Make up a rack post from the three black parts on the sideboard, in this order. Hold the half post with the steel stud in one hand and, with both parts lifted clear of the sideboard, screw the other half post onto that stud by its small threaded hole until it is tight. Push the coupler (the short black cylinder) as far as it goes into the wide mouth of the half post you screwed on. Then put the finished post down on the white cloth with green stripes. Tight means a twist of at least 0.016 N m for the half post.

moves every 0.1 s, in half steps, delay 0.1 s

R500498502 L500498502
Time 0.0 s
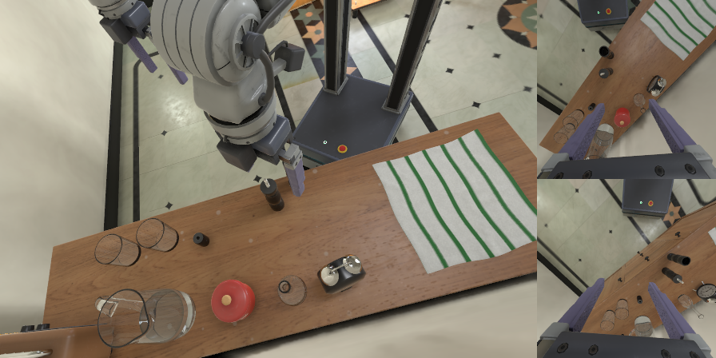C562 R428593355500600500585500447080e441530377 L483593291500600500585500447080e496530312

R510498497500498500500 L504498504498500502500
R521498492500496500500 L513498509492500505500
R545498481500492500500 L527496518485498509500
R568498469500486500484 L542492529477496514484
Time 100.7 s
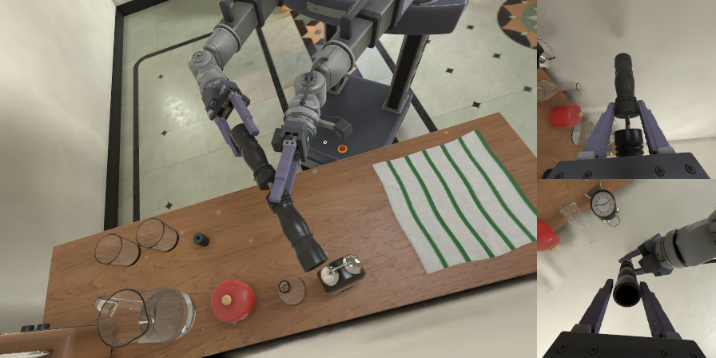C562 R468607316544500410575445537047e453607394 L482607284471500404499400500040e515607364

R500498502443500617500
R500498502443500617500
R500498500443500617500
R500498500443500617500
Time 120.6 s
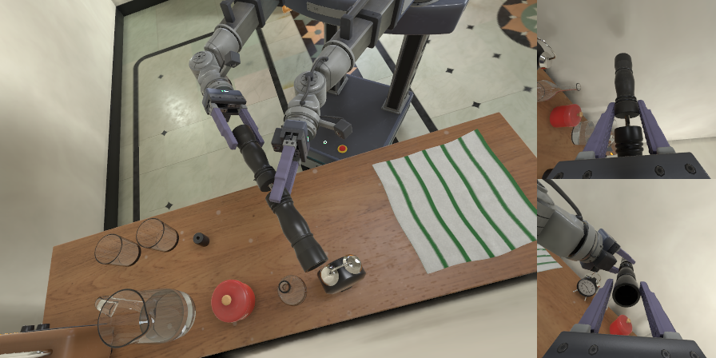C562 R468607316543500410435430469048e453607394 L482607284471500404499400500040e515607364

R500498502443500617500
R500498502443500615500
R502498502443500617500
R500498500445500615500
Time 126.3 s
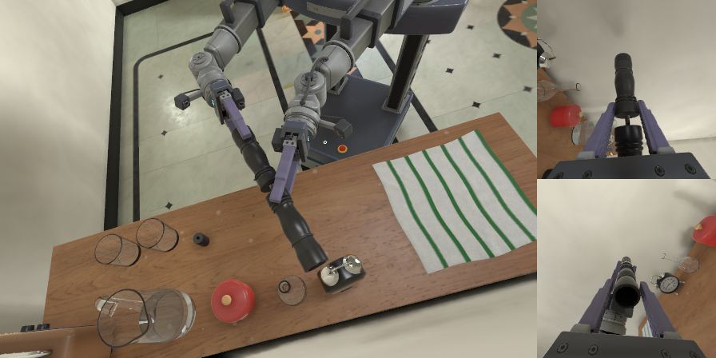C562 R468607315544500410480598490048e453607394 L482607284471500404499400500040e515607364

R500498502496500506500
R500498502479500542500
R502498502460500581500
R502498500448500604500
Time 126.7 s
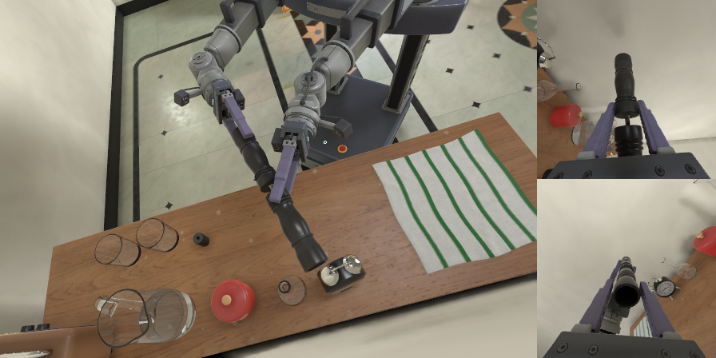C562 R468607316544500410463591482048e453607394 L482607284471500404499400500040e515607364

R500498500446500608500
R500498500446500608500
R500498502446500610500
R500498502446500610500
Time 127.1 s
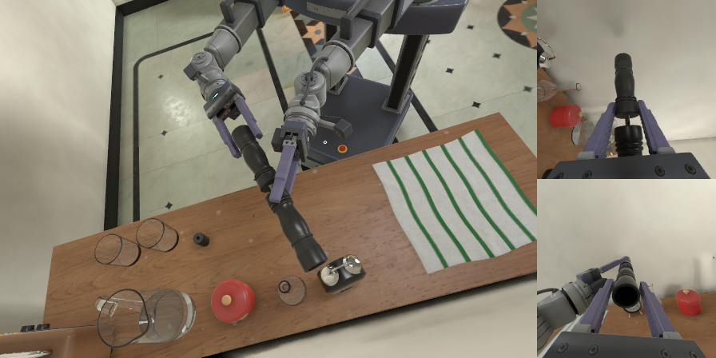C562 R468607315544500410418541460048e453607394 L482607284471500404499400500040e515607364

R500498502446500610500
R500498500446500610500
R502498500446500608500
R502498500446500610500
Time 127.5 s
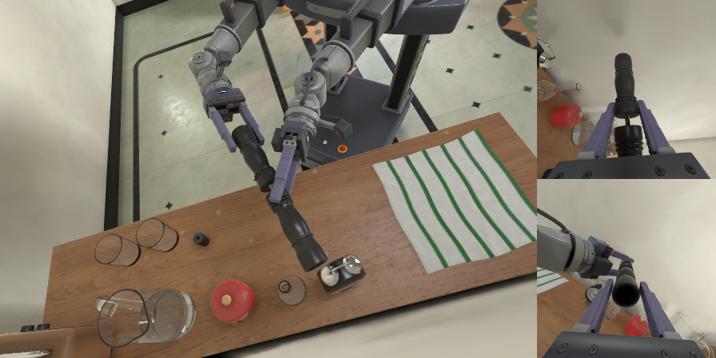C562 R468607315544500410423449462048e453607394 L482607284471500404499400500040e515607364

R500498502446500608500
R500498502446500610500
R500498502446500610500
R500498500448500608500
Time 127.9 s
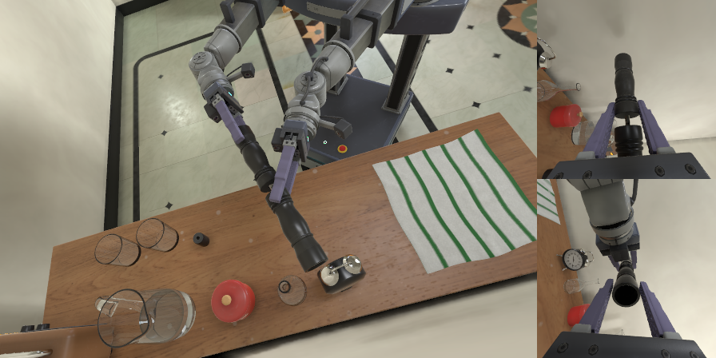C562 R468607315544500410483402492048e453607394 L482607284471500404499400500040e515607364

R500498500446500610500
R500498502448500608500
R502498502446500610500
R502500502448500608500
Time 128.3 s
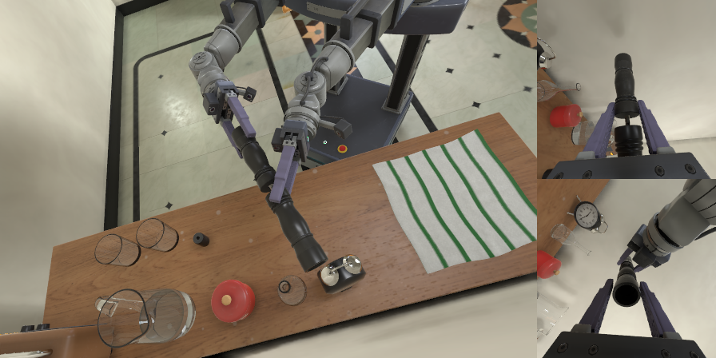C562 R468607315544500410547415523048e453607394 L482607284471500404499400500040e515607364

R500500500446500610500
R500498500446500608500
R500498502450500604460
R500498502467500569460
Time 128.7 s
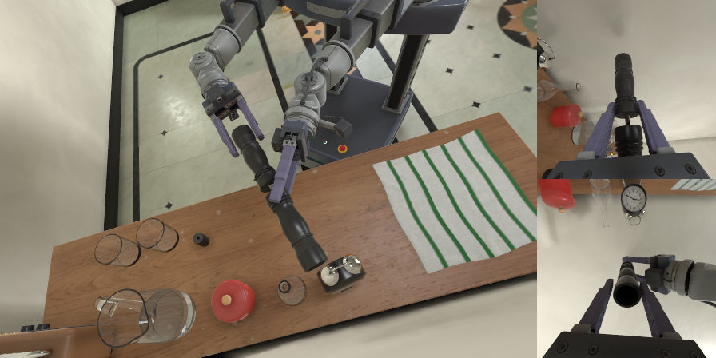C562 R468607315544500410590492544048e453607394 L482607284471500404499400500040e515607364

R500498502486500529460
hold
R500498500500500500460
hold
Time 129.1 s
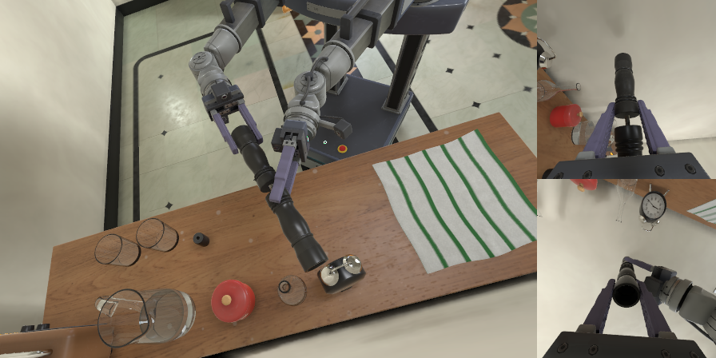C562 R468607316544500410589516543041e453607394 L482607284471500404499400500040e515607364

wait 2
R502498502519500460500
R502498502538500421500
R502498500549500400500
R500498500548500398500
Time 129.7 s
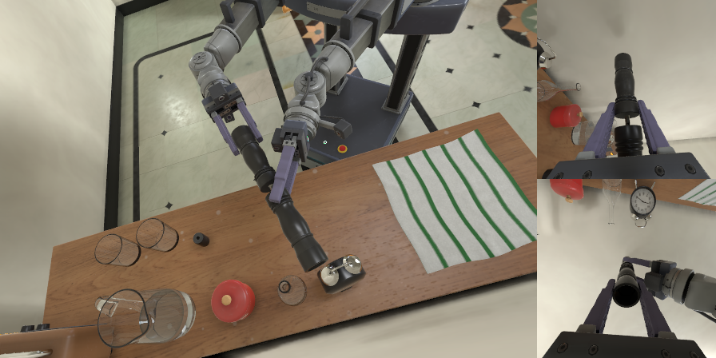C562 R468607316544500410589487543040e453607394 L482607284471500404499400500040e515607364

R500498500550500398500
R500498500550500396500
R500498500550502396500
R500498500550502396500
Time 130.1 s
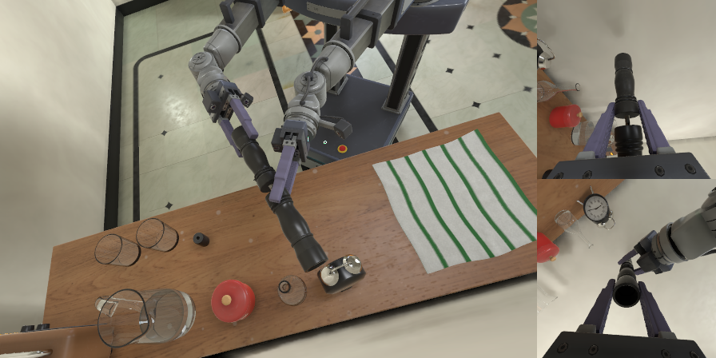C562 R468607315544500410555421527040e453607393 L482607284471500404498400501040e515607364

R500498500550502398500
R500498500548502398500
R500498500550502398500
R500498500549502400500
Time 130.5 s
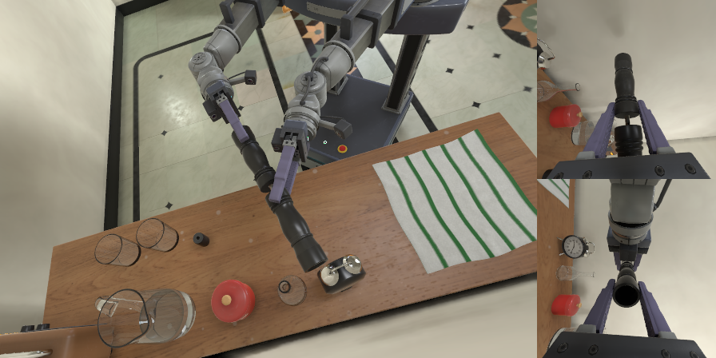C562 R469607315544500410487401494040e453607393 L482607284471500404499400501040e515607364

R500498500543502412500
R500498500535502427500
R500498500531500435500
R502494502531500433500
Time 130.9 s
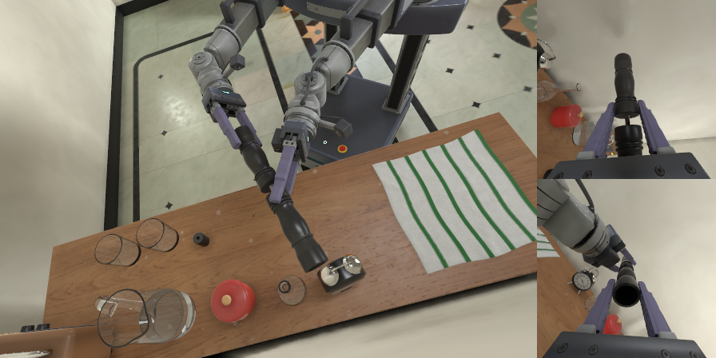C562 R468607315544501410435431468040e453607394 L482607284471501404498400500040e515607364

R500494502531500431500
R500494500529502436500
R500496500519500456500
R500496500509500481500
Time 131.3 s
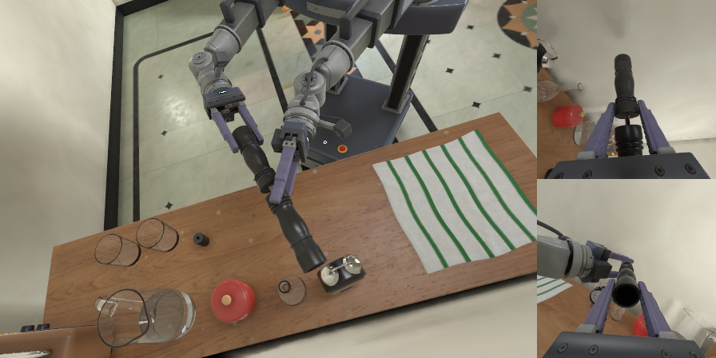C562 R469607315544500410414473458041e453607394 L482608284472501404498400499040e515607364

hold
hold
R500498500502500496518
hold
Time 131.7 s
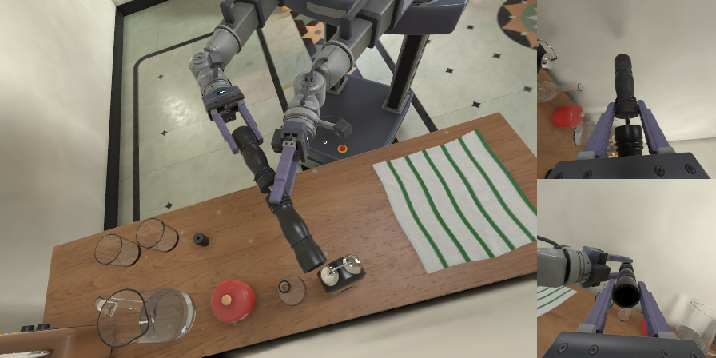C562 R468607315544500410412480457040e453607394 L482608284472501404497400499040e515607364

hold
hold
hold
hold
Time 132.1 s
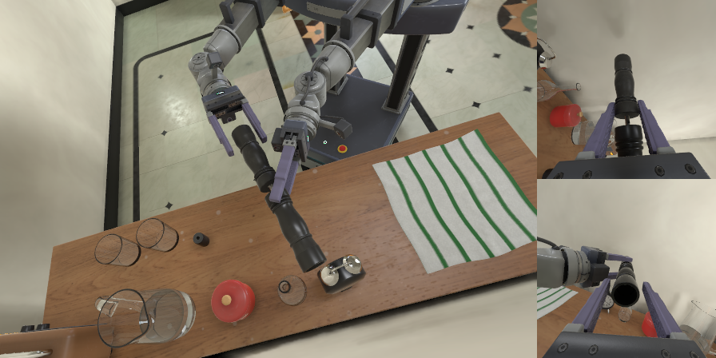C562 R468607315544500410412482457058e453607393 L482607284471500404499400500040e515607364

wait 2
R497498512
R492498525
R481498546
R473498562
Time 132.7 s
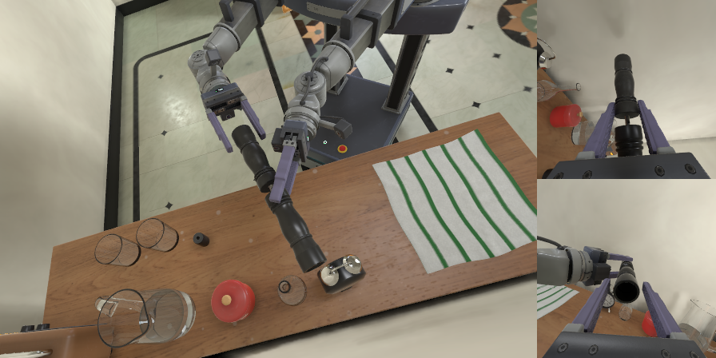C562 R467607318544500410412482457058e453607395 L482607284471500404499400500040e515607364

R466498575
R462498579500500502500
R462502575500500504500 L504498502500498500500
R467510563501498510496 L512498501500496500500
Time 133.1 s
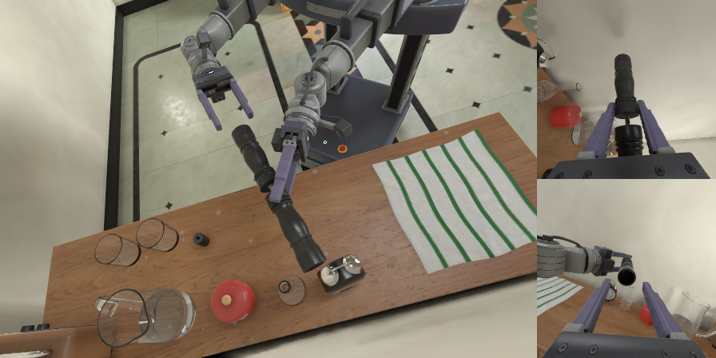C562 R461607331544500410412482457058e448607408 L482607284471500404499400500040e515607364

R478528532504496524500 L534498501500488500500
R488546499505496538500 L558498502500478500500
R498564468508492552500 L583498508500468500500
R500576450509488562500 L597498513500462500500
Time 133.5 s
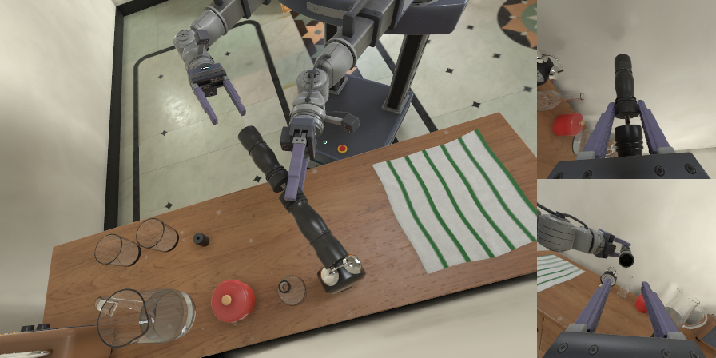C562 R456614338545511411418466454054e444607414 L490607284481500402499400500040e517607365

R498580442509486568500 L602498518500460500500
R494578444507484568500 L594496521500464498500
R486576449507482566500 L570496519500472498500
R480572451507480566500 L545496513500482500500
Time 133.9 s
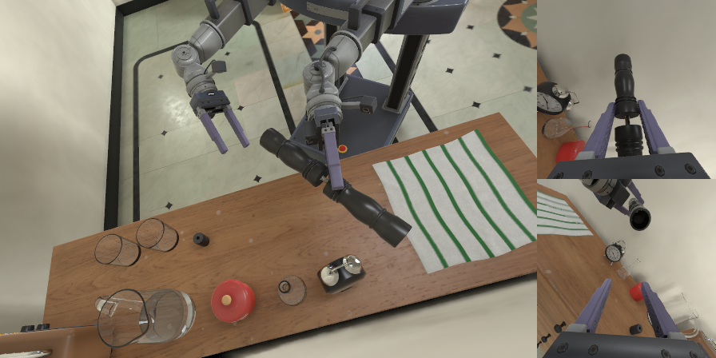C562 R455629327543536417446437444054e443607401 L509607288507500400498400500040e520607370

R474568452507478566500 L521498506
R472564452507478566500
R466560454507476564500
R463554457509474564500
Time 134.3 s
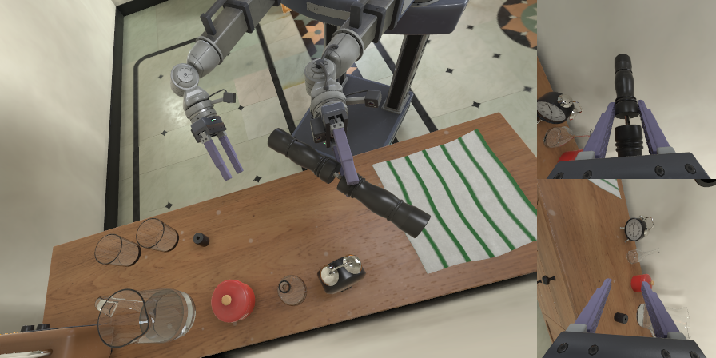C562 R451641318535555424482425437054e442607387 L513607289512500401498400500040e521607371

R457550457509472562500
R454544455509472562500
R450538456509470562500
R448534456511470561500
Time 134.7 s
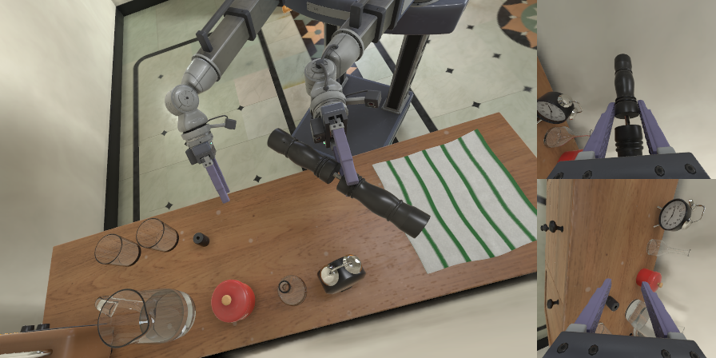C562 R441653308519573435533432434054e441607372 L513607289512500401498400500040e521607371

R446528456513470559500
R444522456513468559500
R443516456513466559500
R442510454514466557500
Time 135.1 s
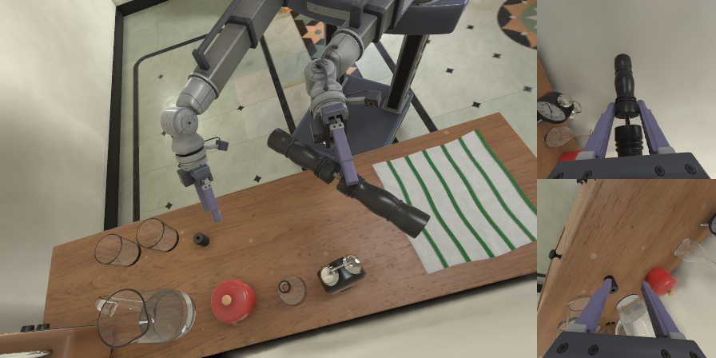C562 R430658298500582443570460441054e441607358 L513607289512500401498400500040e521607371

R444506456516470553500
R449502462514474547500
R464498473511480533500
R479496484506488522500
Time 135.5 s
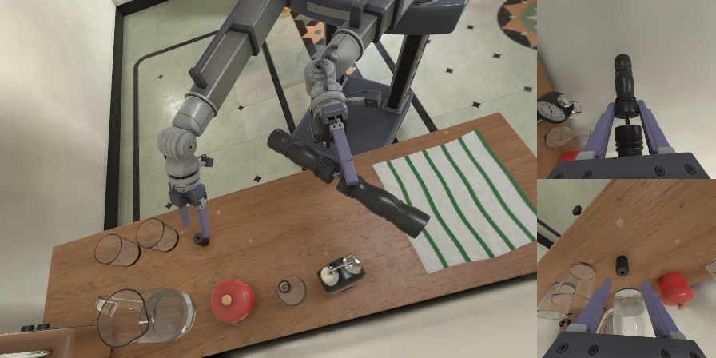C562 R420660291483585450588490454054e441607345 L513607289512500401498400500040e521607371

R489496493503494510500
hold
R500498502
hold
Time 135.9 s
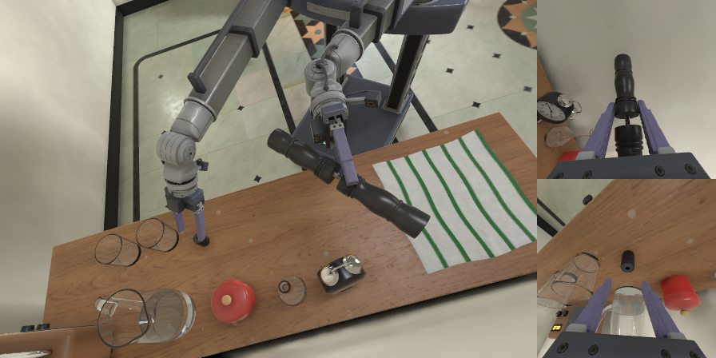C562 R417660288478584451591500460054e441607342 L513607289512500401498400500040e521607371

hold
R500502502 L502500502
R500512502e502514500 L502512502e500514500
R500522502e502524500 L502520502e498524500
R500520500e502524500 L500520502e498524500
hold
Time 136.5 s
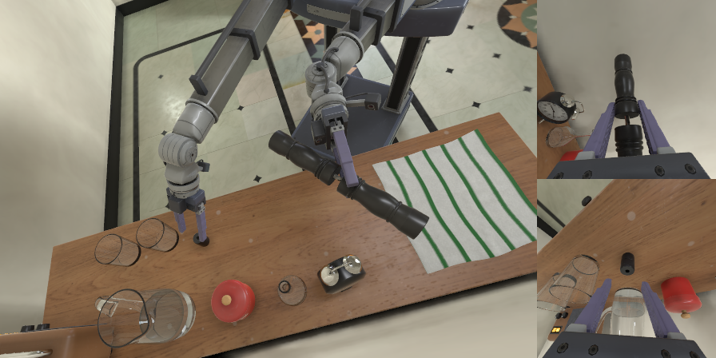C562 R417662288478584451591500459054e441609342 L513609289512500401498400500040e521609371

hold
hold
R502504502504500498500
R502510502510500495500
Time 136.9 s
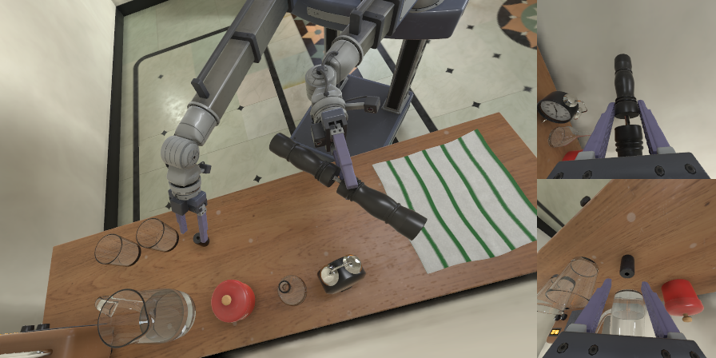C562 R417663288478584451591500459054e441610342 L513611289512500401498400500040e521610371

R502520502519500492500 L500498500
R502528502527500488500
R500532502535500485500
R500528502537500483500
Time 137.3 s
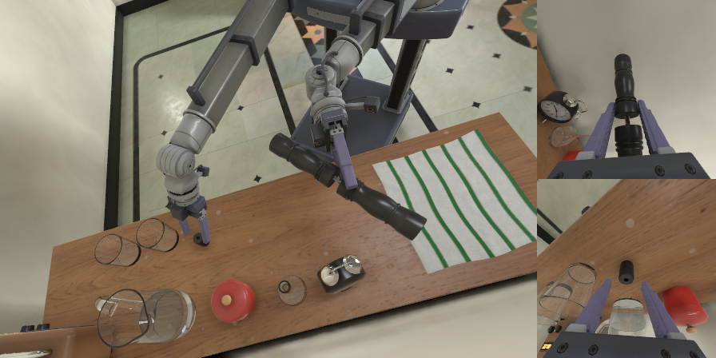C562 R418667288483591462591500459054e439610335 L513611289512500401498400500040e521610371

R500522502535500485500
R502514502531500486500
R502508502523500490500
R502502502515500493500
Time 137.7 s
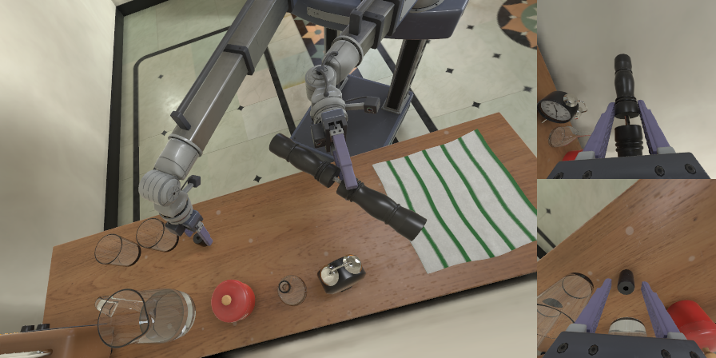C562 R418672289493599485591500459054e432610321 L513611289512500401498400500040e521610371

R500500504
hold
R500498502
hold
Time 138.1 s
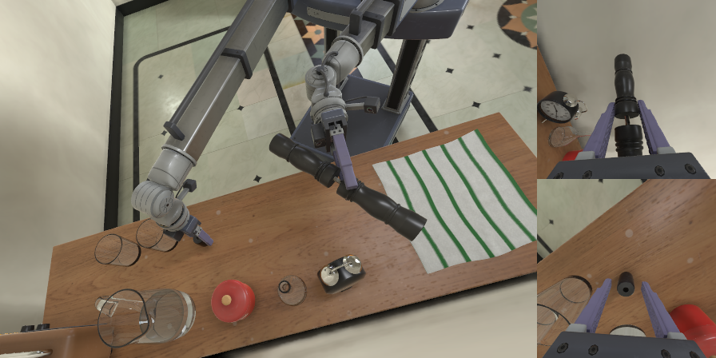C562 R418673289496600492591500459054e430610317 L513611289512500401498400500040e521610371

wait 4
R498498498498500500460
R496498498496500502460
R496498498496502502460
hold
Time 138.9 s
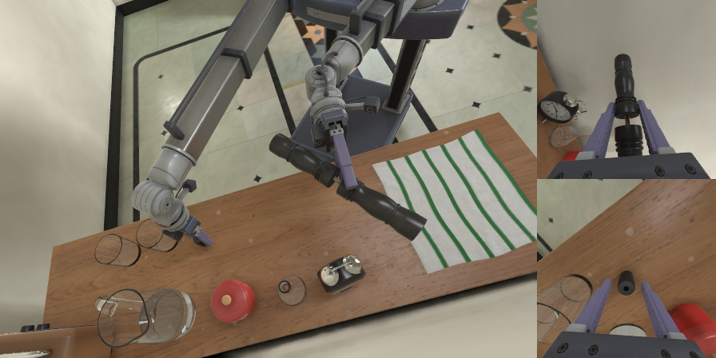C562 R417673288495599490591500459054e430610317 L513611289512500401498400500040e521610371

R500498500500500500460
R502498502500500500460
R502498502500500500465
hold
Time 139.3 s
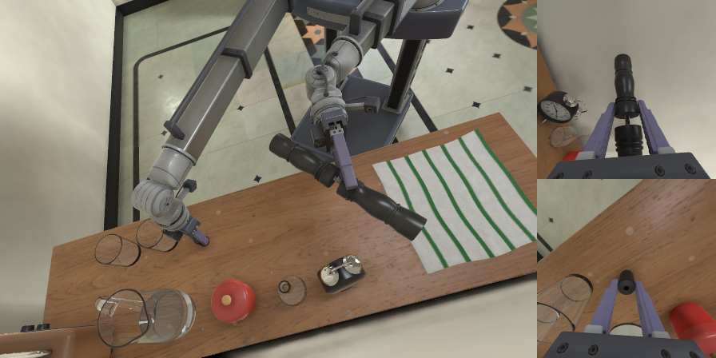C562 R417673288495599490591500459030e430610317 L513611289512500401498400500040e521610371

hold
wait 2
R500498502496500502500
R500496504492500503500
R502492506485500507500
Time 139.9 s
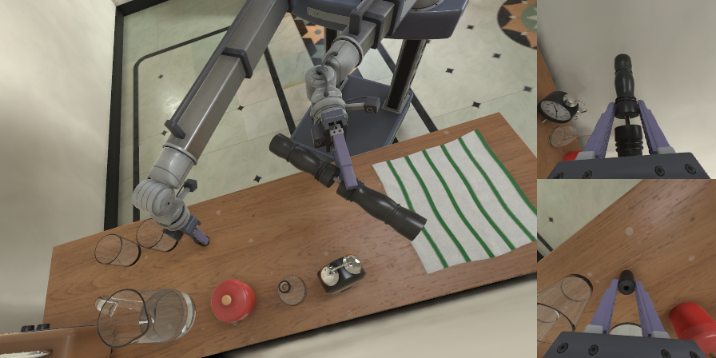C562 R417673288495599489591500459030e431610318 L513611289512500401498400500040e521610371

R505488508479500508500
R513486511474500506500
R525484516474502498500
R548484524475504484500
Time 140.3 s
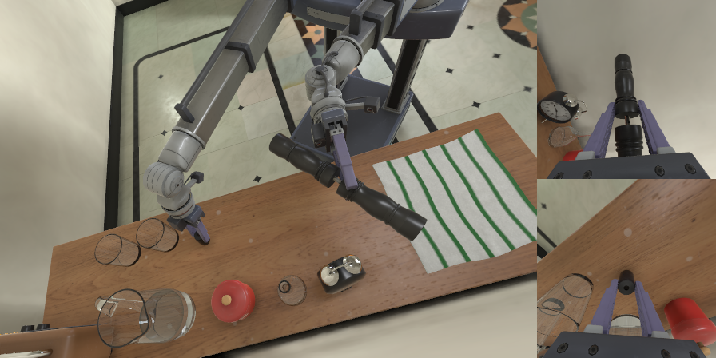C562 R418671289491597477591499459030e434610327 L513611289512500401498400500040e521610371

R569484531476504470500
R587478537477504458500
R597470539478504452500
R597460541480502447500
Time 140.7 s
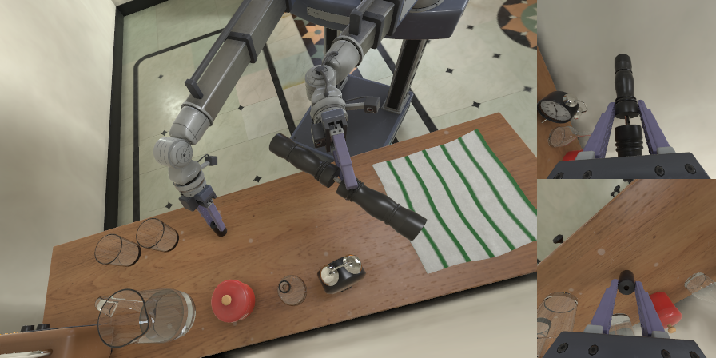C562 R431668295507592461587476458030e437610342 L513611289512500401498400500040e521610371

R591450541480502445500
R585438542478502446500
R581428540476502448500
R574418545474502448500
